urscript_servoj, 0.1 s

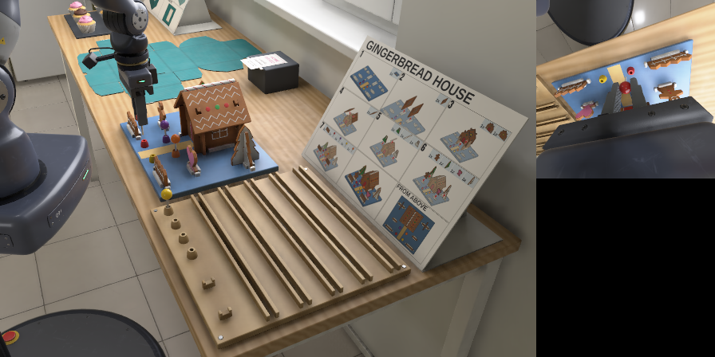R joints -62 34 111 -1 35 32, 222 305 84, 0 -1 -100, -51 86 -1, 19. Torso joints 521. Base. Camera 578 -691 620, -6 82 -57, 100 8 1
servoj([-1.0846, 0.5983, 1.9414, -0.0114, 0.6062, 0.5564])
rq_move(210)
set_torso([0.521])
set_base([0.000, 0.000, 0.0000])

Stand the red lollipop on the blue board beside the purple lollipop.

servoj([-1.1078, 0.6281, 1.9222, -0.0028, 0.5911, 0.5737])
rq_move(217)
